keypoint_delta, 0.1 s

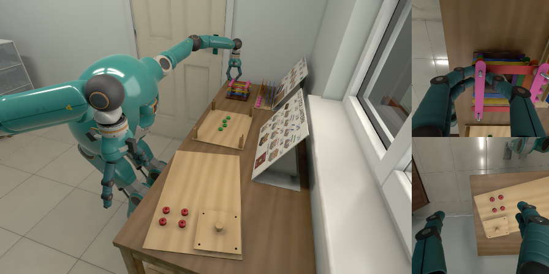R -190 415 402, 0 100 0, 31 0 95, 126, tips 0 -75 146, 12 74 147, -12 74 147. L 213 560 1546, 1 100 0, 95 -1 -33, 17, tips 0 17 146, 12 -17 147, -12 -17 147. Base. Camera 666, 2 57 82, 100 -3 0

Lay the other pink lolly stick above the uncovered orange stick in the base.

R500500500 L500501500505500498495500502t500502500i500497500m500497500 B500500500
